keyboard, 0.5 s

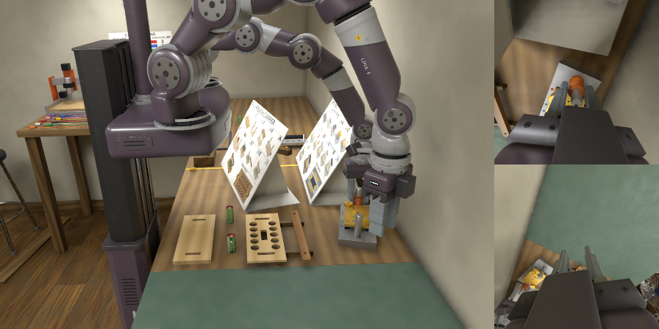R 251 410 654, 0 100 1, -74 1 -67, 32. L 323 564 1063, 0 100 0, 100 0 0, 35. Base. Camera 1488, -1 39 92, 100 3 0

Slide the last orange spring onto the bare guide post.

L> a7 r97 s3
